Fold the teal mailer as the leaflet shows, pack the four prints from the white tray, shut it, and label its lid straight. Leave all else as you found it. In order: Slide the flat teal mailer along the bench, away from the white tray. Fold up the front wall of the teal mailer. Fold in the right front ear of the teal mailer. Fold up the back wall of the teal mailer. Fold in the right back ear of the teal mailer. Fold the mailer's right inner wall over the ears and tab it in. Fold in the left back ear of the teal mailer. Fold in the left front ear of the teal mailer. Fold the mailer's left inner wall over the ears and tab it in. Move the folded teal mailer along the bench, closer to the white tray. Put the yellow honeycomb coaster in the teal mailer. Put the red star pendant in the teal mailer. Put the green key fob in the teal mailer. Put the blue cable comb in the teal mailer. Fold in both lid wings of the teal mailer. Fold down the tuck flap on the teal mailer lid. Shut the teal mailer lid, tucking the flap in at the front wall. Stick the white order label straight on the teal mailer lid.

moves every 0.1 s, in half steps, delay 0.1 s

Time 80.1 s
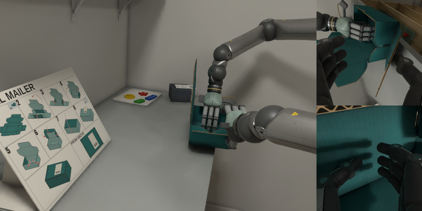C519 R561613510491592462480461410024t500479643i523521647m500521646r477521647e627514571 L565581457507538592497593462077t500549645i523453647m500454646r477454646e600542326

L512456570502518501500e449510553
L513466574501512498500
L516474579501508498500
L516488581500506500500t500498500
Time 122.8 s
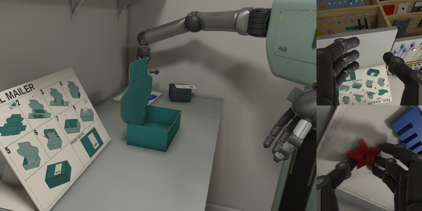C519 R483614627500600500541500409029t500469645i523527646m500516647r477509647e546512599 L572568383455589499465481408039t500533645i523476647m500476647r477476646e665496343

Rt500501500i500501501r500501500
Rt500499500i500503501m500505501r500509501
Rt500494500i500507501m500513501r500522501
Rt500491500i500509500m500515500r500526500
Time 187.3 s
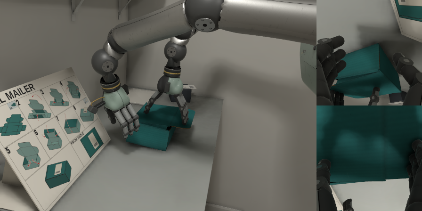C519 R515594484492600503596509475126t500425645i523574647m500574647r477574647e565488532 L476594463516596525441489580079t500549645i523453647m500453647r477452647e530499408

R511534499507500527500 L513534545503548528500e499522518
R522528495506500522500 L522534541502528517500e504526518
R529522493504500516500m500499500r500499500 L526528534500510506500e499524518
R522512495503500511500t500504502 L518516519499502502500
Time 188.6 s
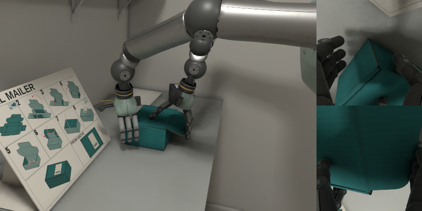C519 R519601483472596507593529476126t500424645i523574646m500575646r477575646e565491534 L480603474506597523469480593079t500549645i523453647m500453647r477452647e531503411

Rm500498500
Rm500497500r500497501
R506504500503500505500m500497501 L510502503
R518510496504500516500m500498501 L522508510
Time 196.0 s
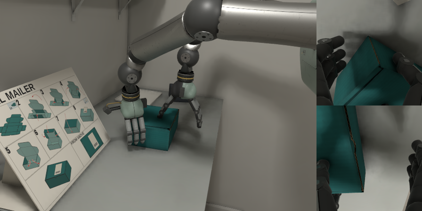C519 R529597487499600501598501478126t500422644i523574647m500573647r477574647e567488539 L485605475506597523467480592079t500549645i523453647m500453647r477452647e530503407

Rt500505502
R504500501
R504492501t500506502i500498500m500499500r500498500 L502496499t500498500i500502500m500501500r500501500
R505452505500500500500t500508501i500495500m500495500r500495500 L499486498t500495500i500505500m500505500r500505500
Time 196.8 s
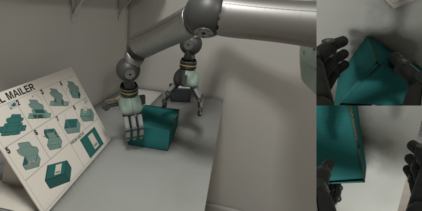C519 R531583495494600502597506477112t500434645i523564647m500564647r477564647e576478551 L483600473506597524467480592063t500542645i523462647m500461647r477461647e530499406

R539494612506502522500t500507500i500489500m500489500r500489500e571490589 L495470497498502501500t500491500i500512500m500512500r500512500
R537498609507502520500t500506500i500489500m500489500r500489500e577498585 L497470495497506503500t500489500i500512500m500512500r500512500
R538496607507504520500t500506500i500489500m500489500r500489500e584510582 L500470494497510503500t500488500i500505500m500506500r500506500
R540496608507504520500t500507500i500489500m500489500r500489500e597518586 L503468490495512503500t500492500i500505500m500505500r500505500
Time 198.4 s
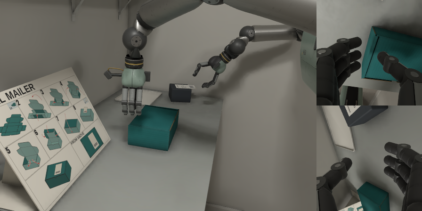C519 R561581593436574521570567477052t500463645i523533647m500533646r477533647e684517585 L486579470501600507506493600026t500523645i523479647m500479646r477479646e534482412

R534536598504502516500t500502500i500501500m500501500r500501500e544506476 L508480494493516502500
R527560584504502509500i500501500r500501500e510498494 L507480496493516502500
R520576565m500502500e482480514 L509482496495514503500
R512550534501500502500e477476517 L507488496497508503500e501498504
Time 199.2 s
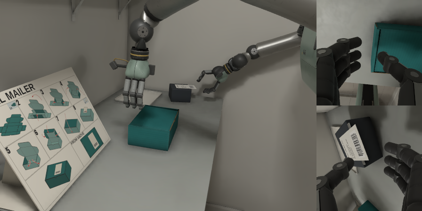C519 R568595616429567524563575479050t500465645i523533646m500533646r477533646e688515583 L488574469498600500520500598026t500523645i523479647m500479646r477479646e535478413

hold
R499498498
R499496496
hold
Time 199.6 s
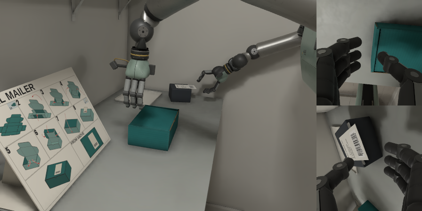C519 R568595616429567524563574478050t500465645i523533646m500533646r477533646e687515584 L488574470498600500520500598026t500523645i523479647m500479646r477479646e536478413

hold
hold
hold
R492512500500496500500t500503500i500497500m500497500r500497500
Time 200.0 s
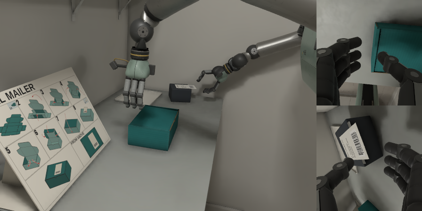C519 R568595616429567524563574478050t500465645i523533646m500533646r477533646e687515584 L488574469498600500520500598026t500523645i523479647m500479646r477479646e536478413

R481524503500494500500t500507500i500493500m500494500r500493500e454478525
R474518503t500510500i500490500m500490500r500490500
R474508503500498500500t500501500i500499500m500500501r500499500
R476500504502498501500t500505499i500498500m500498500r500498500
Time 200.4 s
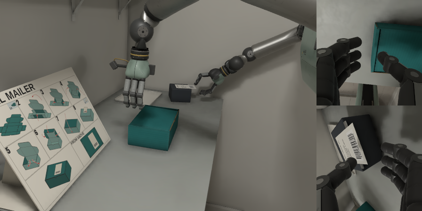C519 R563600617429567521564574480037t500472645i523525646m500526646r477525647e679512588 L488575470498600500520500598026t500523645i523479647m500479646r477479646e536478413

R478498505t500502500i500498500m500499500r500498500
R478496505t500504500i500495500m500495500r500495500
R481496503t500504500i500495500m500495500
R487496501t500501500i500499500m500499500r500499500
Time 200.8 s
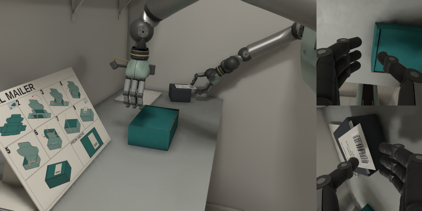C519 R558599618429567521564575481032t500474645i523523646m500524647r477523647e674511590 L488574469498600500520500598026t500523645i523479647m500479646r477479646e536478413

R496498499t500506498i500497499m500497499r500497499
Rt500502500i500499500m500498500r500499500
Rt500503500i500498500m500498500r500498500
Rt500506498i500496499m500496499r500496499
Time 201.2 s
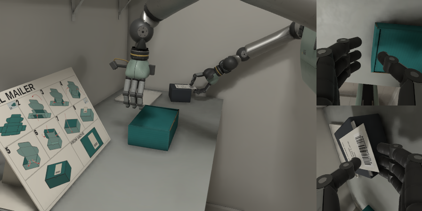C519 R557600619429567521564575481026t500478644i523521646m500521646r477521646e673511590 L488574469498600500520500598026t500523645i523479647m500479646r477479646e536478413

Rt500499501i500501500m500500501r500501500
Rt500506501i500497501m500495500r500504501
Rt500508500i500497501m500492498r500505501
Rt500509499
Rt500510498i500497501m500492498
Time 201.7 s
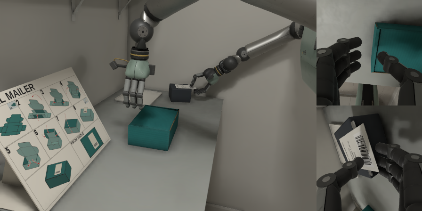C519 R557600619429567521564575481011t500485644i523517647m500514645r477524647e673511590 L488574469498600500520500598026t500523645i523479647m500479646r477479646e536478413

Rt500510497i500497501m500493497
Rt500510497i500496500m500493497
Rt500510497i500495500m500493497
Rt500509497i500495499m500493497
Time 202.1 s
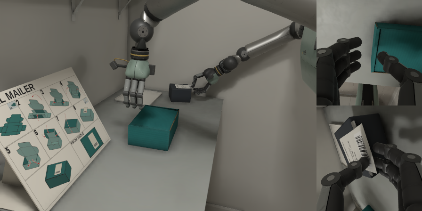C519 R557599619428567521564575481001t500492643i523514647m500510643r477524647e673511590 L488574469498600500520500598026t500523645i523479647m500479646r477479646e535478413

hold
hold
R502486499
R501472498
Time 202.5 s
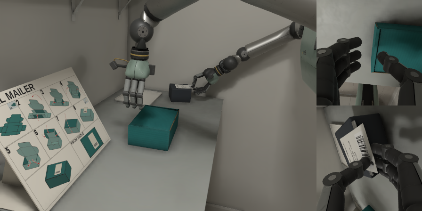C519 R557598619428567521564575481000t500494643i523510647m500510644r477524647e673511590 L488574469498600500520500598026t500523645i523479647m500479646r477479646e536478413

R497462497
R495456497t500505498m500493497
R488446497
R483440495500500500500
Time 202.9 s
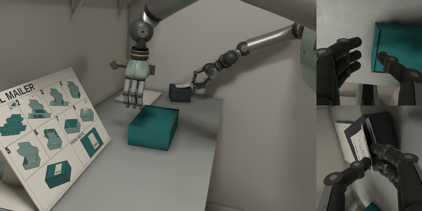C519 R555589618428567521564575481000t500495642i523510647m500509643r477524647e676510589 L488574469498600500520500598026t500523645i523479647m500479646r477479646e536478413

R482442491
R480438482
R483440464
R487446449
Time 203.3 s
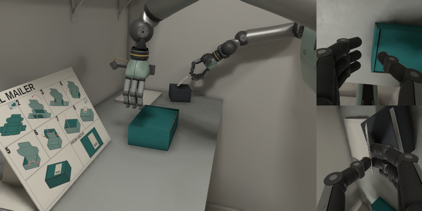C519 R551577614429567521564574481000t500495642i523510647m500509643r477524647e676510589 L488574470498600500520500598026t500523645i523479647m500479646r477479646e536478413

R483458433502502501500
R477474422
R472488410504504499500
R470496409506504500500
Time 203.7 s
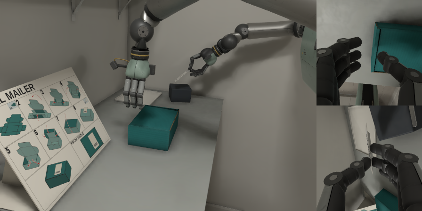C519 R546571598429566524564575481000t500495642i523510647m500509643r477524647e672508591 L488574469498600500520500598026t500523645i523479647m500479646r477479646e536478413

R469500407506504500500
R470500409504504499500
R470500409504504499500
R469498405506504500500
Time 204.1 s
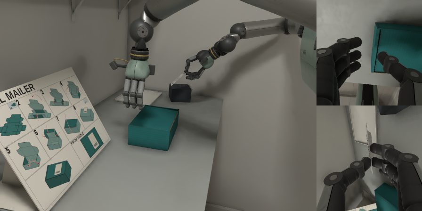C519 R539571578430566529563575482000t500495642i523510647m500509643r477524647e656506594 L488574469498600500520500598026t500523645i523479647m500479646r477479646e536478413

R471498407506504500500
R469500407504504499500e357472493
R468500409505506497500
R470498411506506500500
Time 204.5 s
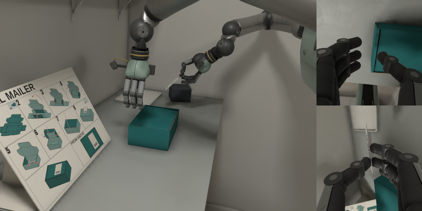C519 R532572559432565534564575483000t500495642i523510647m500509643r477524647e626500592 L488574470498600500520500598026t500523645i523479647m500479646r477479646e536478413

R471498407504504499500e330462432
R473500408504506499500e335446406
R472498412504506499500e349432383
R472500410504506499500e365426361
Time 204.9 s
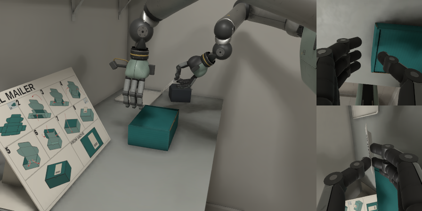C519 R525572539433564538563576484000t500495642i523510647m500509643r477524647e590489572 L488574469498600500520500598026t500523645i523479647m500479646r477479646e536478413

R472498412506506500500e391428351
R473498408506506500500e413440346
R471500405504506499500e436450344
R471500405504504499500e457456344 L502498499
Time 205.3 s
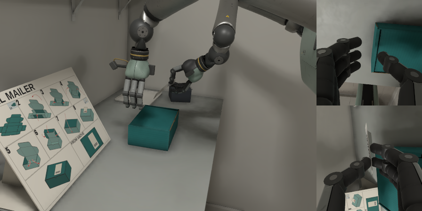C519 R519572520435562544563576485000t500495642i523510647m500509643r477524647e571475538 L488574469498600500520500598026t500523645i523479647m500479646r477479646e536478413

R473500408504504499500e474464348
R471500405504504499500e487472347
R470498409504504499500e497488365
R472498412506504500500e497510394
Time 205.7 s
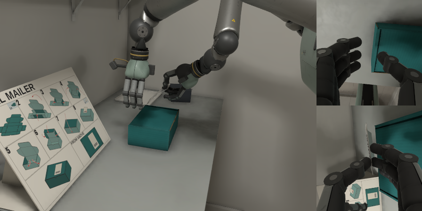C519 R512572500437560548562577486000t500495642i523510647m500509643r477524647e567468505 L488574469498600500520500598026t500523645i523479647m500479646r477479646e536478413

R483500440e497518441
R495500478501500498500
hold
hold
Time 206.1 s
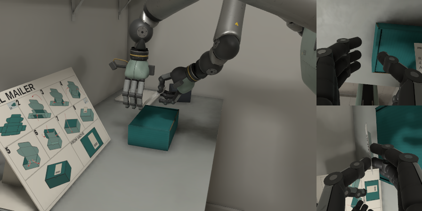C519 R509573492438560550563576487000t500495642i523510647m500509643r477524647e567470497 L488574469498600501520500598026t500523645i523479647m500479646r477479646e536478413

hold
hold
R504498501
hold
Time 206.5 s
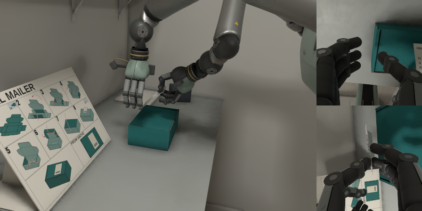C519 R509573492438560550563576487000t500495642i523510647m500509643r477524647e567470497 L488574469498600501520500598026t500523645i523479647m500479646r477479646e536478413

hold
Rr500495500
Rr500497501
Rr500497501
Rr500497501
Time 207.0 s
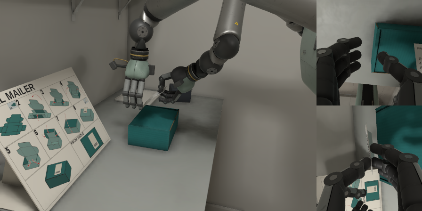C519 R509573492438560550563576487000t500495642i523510647m500509643r477521648e567470497 L488574469498600501520500598026t500523645i523479647m500479646r477479646e536478413

Rr500496500
Rr500495500
Rr500495500
hold
hold
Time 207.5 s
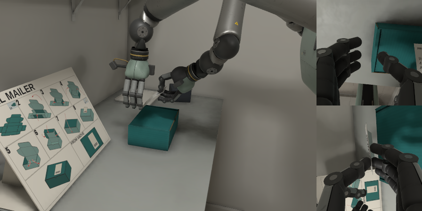C519 R509573492438560550563576487000t500495642i523510647m500509643r477515648e567470497 L488574469498600501520500598026t500523645i523479647m500479646r477479646e536478413

R505522503 L509504519
R507544506 L516512540
R507546506 L518514548
R507536504 L518514548
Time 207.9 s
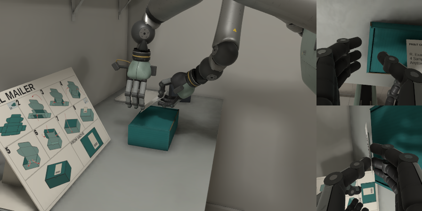C519 R510580493438560550563576487000t500495642i523510647m500509643r477515648e565476496 L490577476498600500520500598026t500523645i523479647m500479646r477479646e536480419

R515534500 L519514546
R519530497 L517512544
R520532495 L519512544
R516532496 L518512540
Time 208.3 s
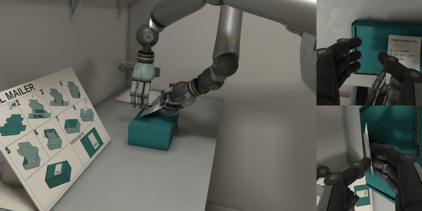C519 R513587493438560550563576487000t500495642i523510647m500509643r477515648e564482494 L493580486498600500520500598026t500523645i523479647m500479646r477479646e539484428

R511520499 L510508523
L504502507
hold
hold
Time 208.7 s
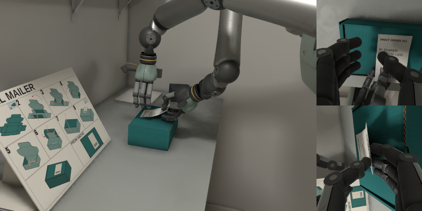C519 R514590493437560550563577487000t500495642i523510647m500509643r477515648e563484493 L494581489498600500520500598026t500523645i523479647m500479646r477479646e540486431

L512514524
L520530551
L523538562
L520536557
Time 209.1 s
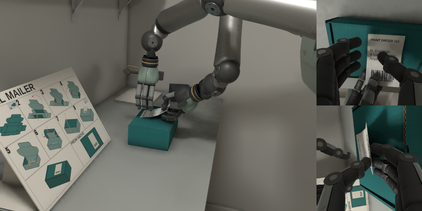C519 R514590493438560550563576487000t500495642i523510647m500509643r477515648e563484493 L497587498499600500520500598026t500523645i523479647m500479646r477479646e544492440

L514536533
L507534512
L502528499
L503522497
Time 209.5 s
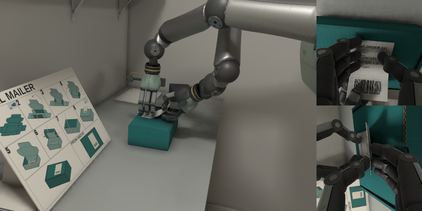C519 R514590493438560550563576487000t500495643i523510647m500509643r477515648e563484493 L498594503498600500520500598026t500523645i523479647m500479646r477480645e547499446

hold
L504514499r500498502
Lr500497503
Li500499499
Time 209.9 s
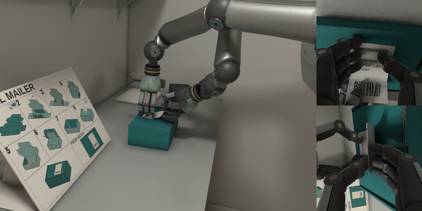C519 R514590493438560550563576487000t500494643i523510647m500509643r477515648e563484493 L498594503498600500520500598026t500523645i523479647m500479646r477480645e547499446

Rt500493501i500503500m500503500r500503500
Rt500495499m500503499r500503499 Lr500496503
Ri500503499m500503499r500503499 Lr500496503
Rt500494499i500503499m500503499r500503499 Lr500496503
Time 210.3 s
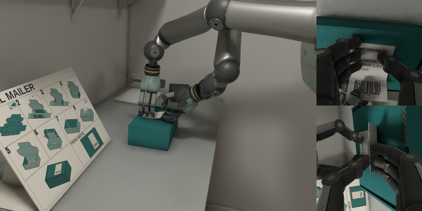C519 R514590493438560550563577487006t500490642i523514647m500514644r477517647e563484493 L498594503499600500520500598026t500522645i523478646m500479646r477480645e547499446

Rt500492501i500503499m500503499r500503499 Lr500495504
Rt500491502i500503499m500503499r500504499 Lt500501500
Rt500490502i500503499m500503499r500504500
Rt500490502i500504500m500503499r500504500 Lr500494503
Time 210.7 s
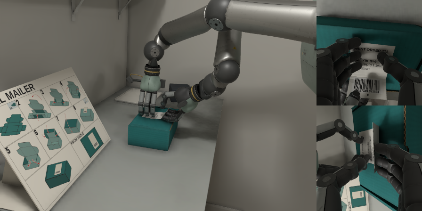C519 R514590493437560550563577487020t500482643i523519646m500520644r477522646e563484493 L498594503499600500520500598026t500523645i523478646m500479646r477481647e547499447

Ri500505500m500503499r500505500
Ri500506500m500503499r500503500 Lr500493503
Rt500498500i500506501m500504500r500501500
Ri500505501m500504500
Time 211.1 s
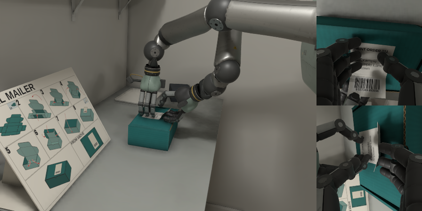C519 R514590493437560550563577487030t500475645i523526647m500523643r477525647e563484493 L498594503499600500520500598026t500523645i523478646m500479646r477481647e547500447

Ri500502501 Lr500492502
Ri500499500
R504500499t500499500i500497499m500499501 Lr500492502
R520498495m500497501 Lr500492502
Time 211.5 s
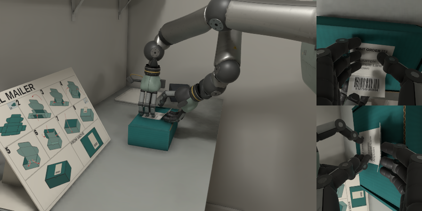C519 R515590493438560550563577487033t500475644i523526647m500525643r477525647e563484493 L499594503499600500520500598025t500522644i523478646m500479646r477480646e547500447

R537498491e504496485 Lt500502501
R546498490i500499500m500498501e503500482 Lr500492502
R548496492m500499501e499506498
R545488508m500500501 L503512497500500500500r500491503
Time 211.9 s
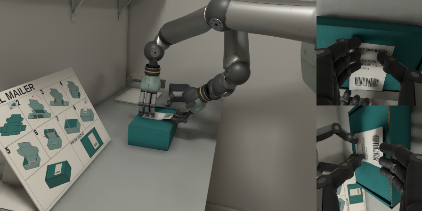C519 R524589491437560550563577487031t500475645i523525646m500523645r477525647e564484491 L499594503498600500520500598025t500522644i523478646m500479646r477479646e547499446

R542478530498500499500m500501501 Lt500503502
R530460560494498498500m500501501
R518448588492500498500m500501501e514430597 L503510497
R513444599491500495500m500501501e528422619 L503498497t500504501
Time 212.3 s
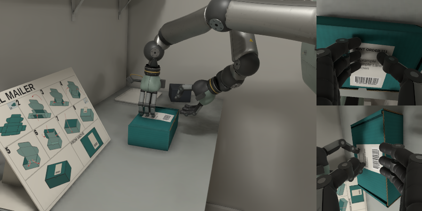C519 R530582503438562547564575485032t500474645i523525647m500524646r477525647e565474503 L499594503499600501520500598025t500522645i523478646m500479646r477479647e547500447

R514444597487500494500e545422642 L505486495
R518450581479498492500e566432665 L519484493499500502500t500502500
R519456567473498491500 L532484490t500499500r500502499e481482472
R521460560470498490500 L540488490t500498499r500506497e479490470
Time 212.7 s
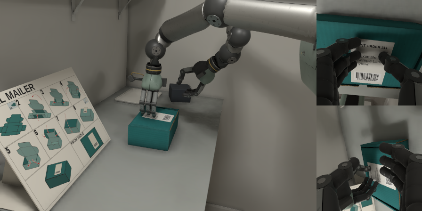C519 R533571522441572537568569474033t500474645i523525647m500525646r477525647e579459537 L502592502498600500520500598028t500525646i523478646m500479646r477472649e544496442

R522464558470498488500 L538492489501500502500r500507497
R520464557470498488500 L540498490
R518462558468496489500 L540500490
R518462563468496489500 L534504490500500500500r500501500
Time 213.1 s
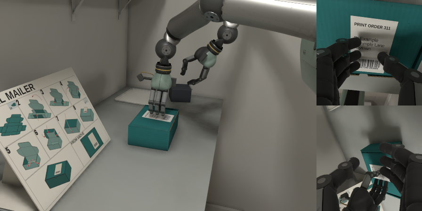C519 R537564534447583517574555461033t500474645i523525647m500525646r477525647e610460572 L510591501497600501520500598027t500523645i523478646m500479646r477478646e541493436

R522456572462498486500 L519510491
R523456570462496486500 L509514496
R514472541475496491500 L505518497
R505490512 L501518496
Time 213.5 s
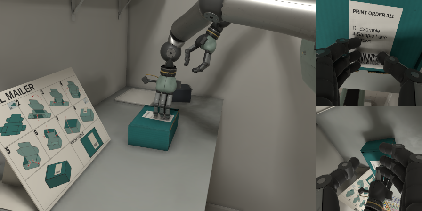C519 R541556548455589494579537452033t500474645i523525647m500525646r477525647e637473587 L513594500496600500520500598026t500523645i523478646m500479646r477478646e540494435

hold
hold
R501500498
Lt500496499i500501500m500501500r500501500
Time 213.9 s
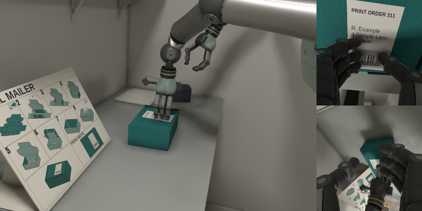C519 R541555547455589494579537452033t500474645i523525647m500525646r477525646e637473587 L513595500497600501520500598026t500523644i523478646m500479646r477479646e540494435

Lt500493498i500503499m500503499r500502499
Lt500491498i500504499m500504499r500503499
L501506496
Lt500496499m500502500r500502500
